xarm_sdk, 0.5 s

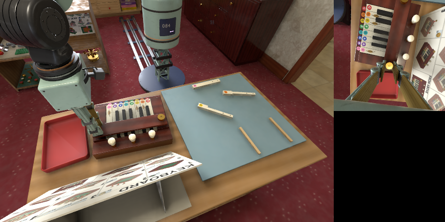R 887 -536 869, 0 0 -100, 100 -3 0, 26. Camera 1247 -414 1332, -58 23 -78, 33 94 2
arm.set_servo_cartesian([887.4, -536.3, 868.8, 179.9, -0.2, 88.2])
arm.set_gripper_position(126)

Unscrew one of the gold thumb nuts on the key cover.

arm.set_servo_cartesian([887.2, -536.5, 870.8, 180.2, 0.0, 134.3])
arm.set_gripper_position(82)
